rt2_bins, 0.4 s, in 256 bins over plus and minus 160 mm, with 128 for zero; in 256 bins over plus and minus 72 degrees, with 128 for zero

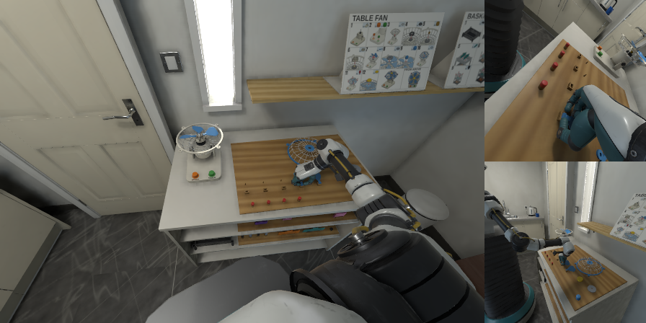R 367 -502 16, -2 -5 -100, 39 92 -5, 5, tips 18 33 106, 18 61 107, 7 43 74, -10 40 66, -22 39 60. Base. Head -26 47. Camera 70 -41 705, 60 -30 -74, -44 -90 0

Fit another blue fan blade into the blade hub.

0 128 128 128 128 128 128 249 128 128 128 128 125 128 128 128 128 128 128 128 128 128 128 128 128 128 128 128
